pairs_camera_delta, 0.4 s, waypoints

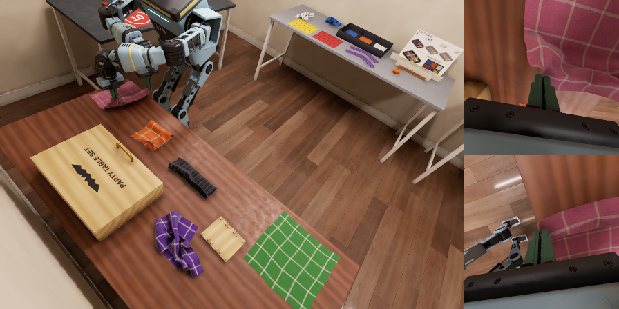R -460 -382 1385, -11 69 72, -69 46 -55, 2. L -596 -289 1274, -11 69 72, 69 -47 55, 2. Base. Camera 1005, 19 -62 -76

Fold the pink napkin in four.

R: position x=-2 y=-3 z=-1 rotation rx=-0.8 ry=+0.4 rz=-0.5 grip=-1 | L: position x=-2 y=-3 z=-1 rotation rx=-0.8 ry=+0.4 rz=-0.5 grip=-2 | base forward=+0 left=+0 turn_left=+0.0
